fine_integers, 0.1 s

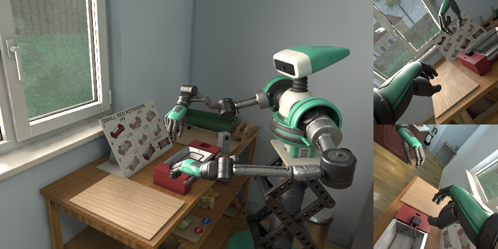R 572 66 267, 3 9 -100, 53 84 9, 41, tips 15 19 124, 24 75 125, 7 75 125, -10 40 66, -21 39 59. L 534 328 202, 31 -29 -90, -68 59 -43, 26, tips 15 -39 125, 21 -80 126, 4 -80 125, -12 -81 122, -28 -83 109. Base. Camera 569 1247 789, -3 -93 -37, -100 1 5
57244,6569,26708,8674,30112,1519,4132,1527,1879,12444,2406,7513,12543,667,7509,12498,-969,3983,6612,-2125,3869,5929,53386,32777,20154,-12067,26520,-6070,2583,1534,-3918,12506,2064,-8015,12555,419,-7987,12504,-1234,-8071,12181,-2768,-8309,10922,0,0,0

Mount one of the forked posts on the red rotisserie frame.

57246,6580,26699,8672,30109,1528,4337,1527,1579,12544,2306,7913,12643,567,7109,12298,-974,4006,6592,-2098,3871,5931,53372,32769,20181,-12065,26519,-6070,2596,1523,-3934,12502,2120,-8090,12594,415,-7997,12504,-1255,-8007,12164,-2785,-8233,10991,-1,3,3
